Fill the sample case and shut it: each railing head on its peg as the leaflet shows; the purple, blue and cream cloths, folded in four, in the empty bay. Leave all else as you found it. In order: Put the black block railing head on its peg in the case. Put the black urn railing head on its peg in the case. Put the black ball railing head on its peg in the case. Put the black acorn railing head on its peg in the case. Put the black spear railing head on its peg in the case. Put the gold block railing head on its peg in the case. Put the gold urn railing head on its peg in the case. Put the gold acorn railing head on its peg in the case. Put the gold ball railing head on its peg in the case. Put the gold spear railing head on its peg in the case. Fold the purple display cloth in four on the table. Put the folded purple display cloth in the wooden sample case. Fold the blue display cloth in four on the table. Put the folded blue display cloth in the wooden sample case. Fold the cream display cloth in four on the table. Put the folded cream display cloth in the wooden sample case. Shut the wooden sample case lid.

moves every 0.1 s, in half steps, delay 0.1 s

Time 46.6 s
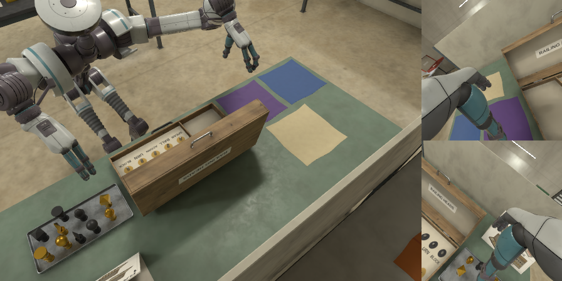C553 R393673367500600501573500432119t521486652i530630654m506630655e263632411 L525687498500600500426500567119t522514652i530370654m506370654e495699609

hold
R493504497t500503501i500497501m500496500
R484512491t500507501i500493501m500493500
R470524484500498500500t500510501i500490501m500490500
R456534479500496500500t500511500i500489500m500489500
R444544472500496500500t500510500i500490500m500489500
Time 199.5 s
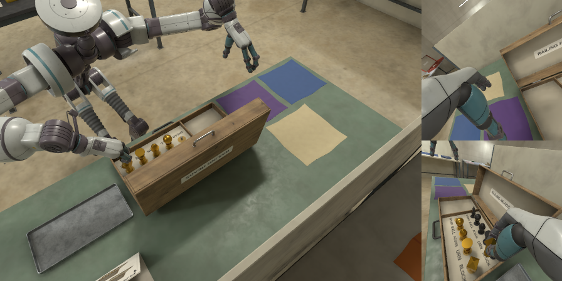C553 R410717401506595530598501479006t521545653i529572655m506570654e266673392 L525687498500600500426500567119t522514652i530370654m506370654e495699608

R572500574500528498500e562450494
R570500572500528498500e567446497
R570500572500528498500t501514496i500489496m500498499e576444499
R570500572500528500500e587440502
R572500574500528500500e598440506
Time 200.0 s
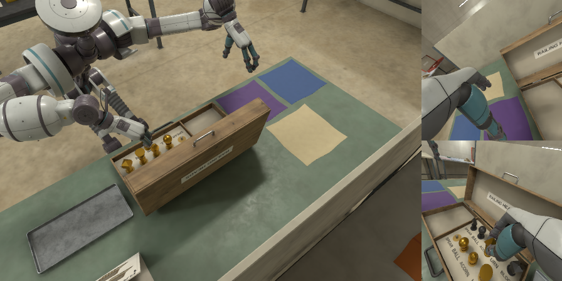C553 R429717421514595528589500454006t521545653i530572655m505570654e284660391 L525686498500600500426500567119t522514652i530370654m506370654e495699608

R572500574500528498500e606442512
R571500574500528498500e611444519
R570500572500530500500e617448524
R570502572500530500500
R567508569500526498500e619478526
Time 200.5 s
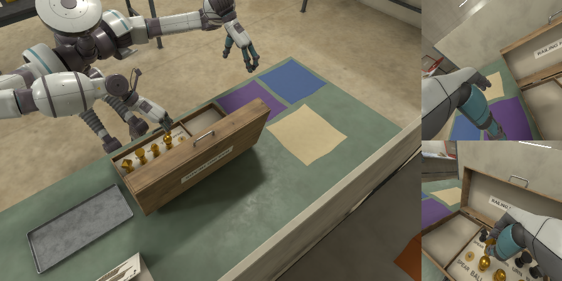C553 R449717440520595523574501432006t520545654i530572655m505571654e312645395 L525687498500600500426500567119t522514652i530370654m506370654e495699608

R551538550500520498500e599528502
R529570528500512500500e576572480
R511580510e546574477
R502570501e525552484
R499550502e512534489
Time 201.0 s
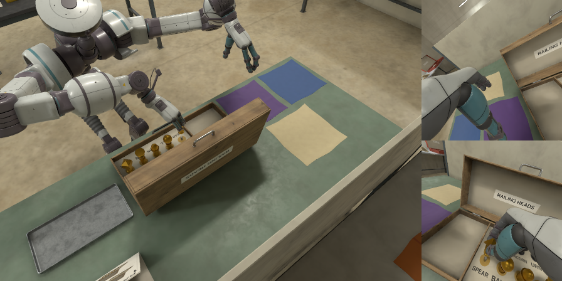C553 R459731449523595520564500423006t520545654i530572655m505571654e336652395 L526687498500600500426500568119t522514652i530370654m506370654e495699608

R499534502e507538488
R498518500e502526491
R500506498e501510498
hold
hold
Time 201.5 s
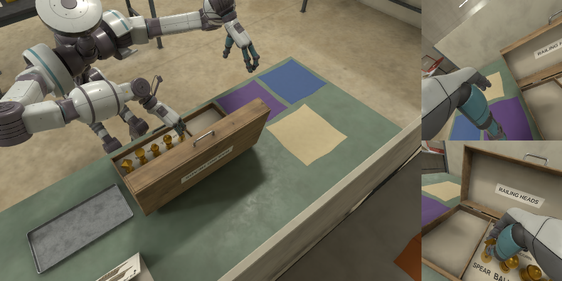C553 R459738450523595520565500424006t520545654i530572655m505571654e338659393 L525687498500600500426500567119t522514652i530370654m506370654e495699608

hold
hold
R500500500502500501500
R500502498504500501500
R498502499507500503500t503514495
hold
